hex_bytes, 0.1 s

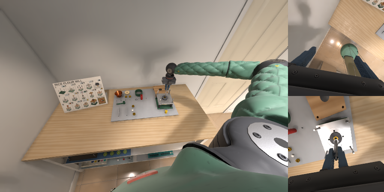R 216 588 686, 0 100 0, 100 0 7, 12. L -732 177 148, 0 100 0, 90 0 44, 110. Base. Head -26 45. Camera 810, 0 71 71, 100 0 0

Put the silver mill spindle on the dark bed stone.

8107FB831800800800FFF800800800800800800000800800800800800
